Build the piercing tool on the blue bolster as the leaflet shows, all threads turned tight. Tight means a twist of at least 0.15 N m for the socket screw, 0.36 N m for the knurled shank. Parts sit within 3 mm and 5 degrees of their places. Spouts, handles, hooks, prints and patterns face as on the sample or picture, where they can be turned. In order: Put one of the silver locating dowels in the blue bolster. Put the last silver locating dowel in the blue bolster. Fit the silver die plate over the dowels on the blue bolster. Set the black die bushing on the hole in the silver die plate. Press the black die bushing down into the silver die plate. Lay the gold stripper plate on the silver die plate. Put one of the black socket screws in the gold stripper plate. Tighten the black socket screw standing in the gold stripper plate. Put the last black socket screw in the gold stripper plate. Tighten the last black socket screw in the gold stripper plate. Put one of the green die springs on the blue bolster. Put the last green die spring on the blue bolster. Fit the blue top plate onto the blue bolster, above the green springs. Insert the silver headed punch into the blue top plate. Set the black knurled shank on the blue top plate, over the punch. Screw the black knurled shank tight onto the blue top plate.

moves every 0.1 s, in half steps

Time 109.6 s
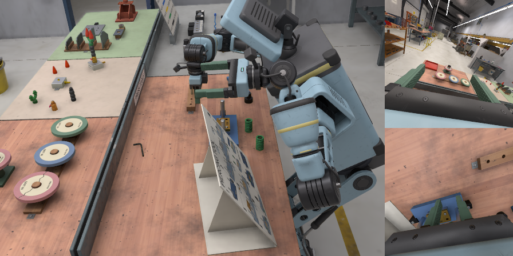C533 R490723648502600501514499599035e523682716 L493628504402508516514483598110e567687459

B484478500
B480474500
B477470499
B475467499
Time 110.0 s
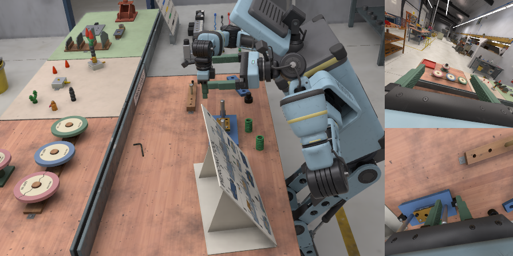C533 R500723659501600501514499599035e532682726 L502627515402507516515483598110e576687469

B474466500
B475466500
B475466500
B476468500
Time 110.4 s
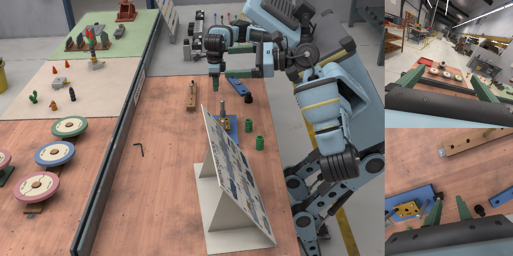C533 R512723674501600501514499599035e544682741 L514627530402507516515484598110e588687484

B479472500
B482477499
B486482499
B491487500
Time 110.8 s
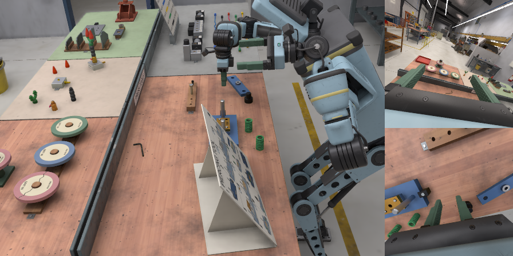C533 R521723684501600501514499599035e553682751 L523627541402507516515484598110e596687494

B496493500
hold
hold
hold
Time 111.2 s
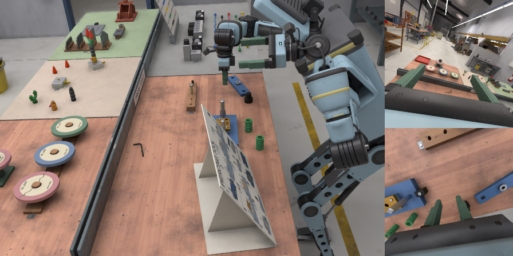C533 R521723686501600501514499599035e554682753 L523627542402508516515484598110e598687496

hold
hold
hold
hold
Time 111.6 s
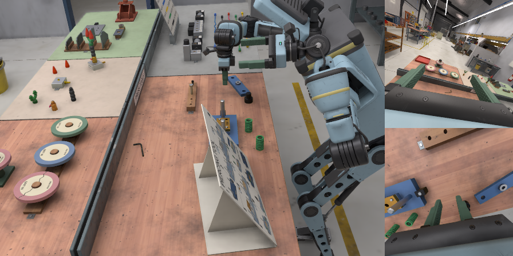C533 R522723686501600501514499599035e554682753 L524627542402507516515484598110e598687496

R490500511500494500500
R480502526500486502500
R468504543499476504500
R458504554500468508500
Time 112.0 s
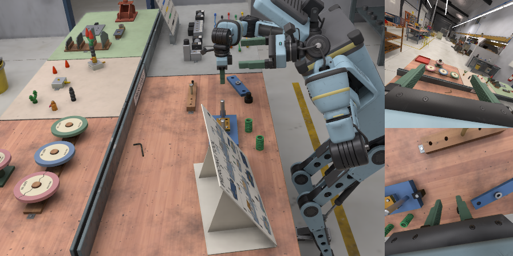C533 R518724691500600501504499600035e556683755 L524627542402507516515484598110e598687496

R453502558501466512500
R453502558501466512500
R453504558503466512500
R451504560505466511500
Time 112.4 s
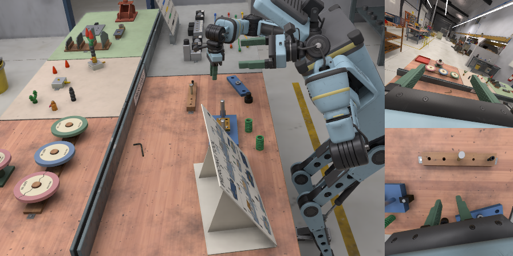C533 R507724704491600501478498598035e561684761 L524627542402507516515484598110e598687496

R452504562506466507500
R454502561506466500500
R455504559505466497500
R455504559504466493500
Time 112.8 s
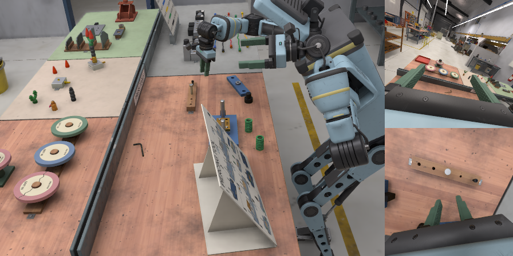C533 R497725717490599502454494589035e562684763 L524627542402507516515484598110e598687496

R457504559503466489500
R459502556501466487500
R461506556499466490500
R464510553500464492500
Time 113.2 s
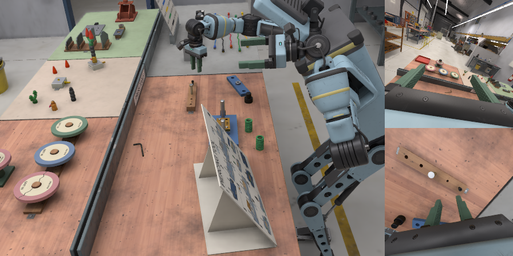C533 R488726730499600501433499574035e559683759 L524627542402507516515484598110e598687496

R471524540501466496500
R480534526500470498500
R489542515500476500500
R495542505500484502500
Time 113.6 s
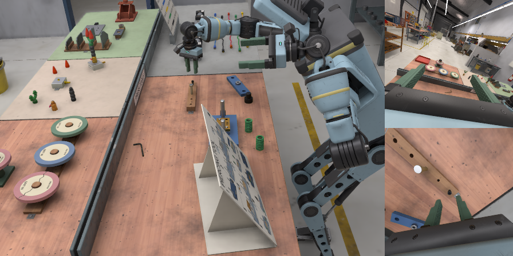C533 R484733737501600500418501557035e557685756 L524627542402507516515484598110e598687496

R498536500
R500526500
R500514500
R500504500
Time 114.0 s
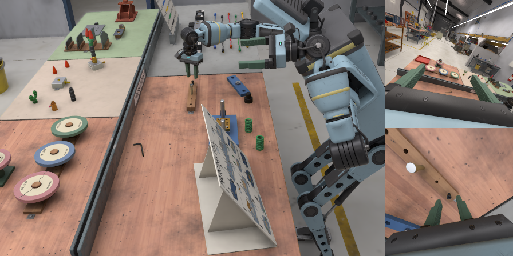C533 R483739737501600500416500554035e557688757 L524627542402507516515484598110e598687496

hold
hold
hold
R500516500500500500488
R500530500
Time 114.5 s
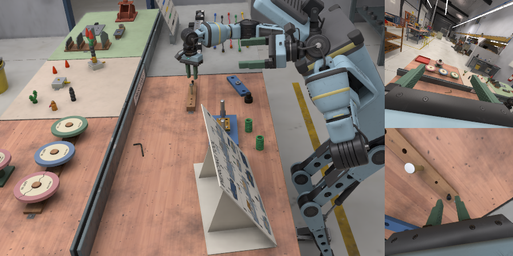C533 R483741737501600500416500555023e557689757 L524627542402507516515484598110e598687496

R500532500
R500526500
R500514500
R500504500
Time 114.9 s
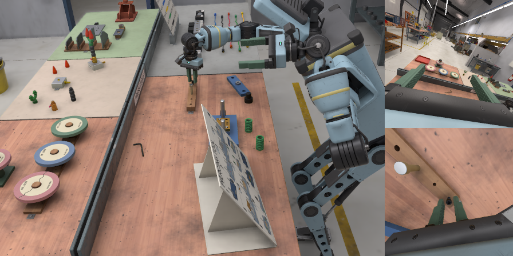C533 R483745737501600500416500555023e557691756 L524627542402507516515484598110e598687496

hold
R500500500500500500477
hold
hold
hold
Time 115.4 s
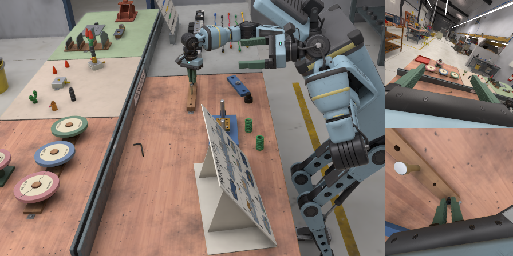C533 R483745737501600500416500555011e557691756 L524627542402507516515484598110e598687496

hold
hold
R500478500
R501454498500498500500e496470501
R503430489500488500500e498462500
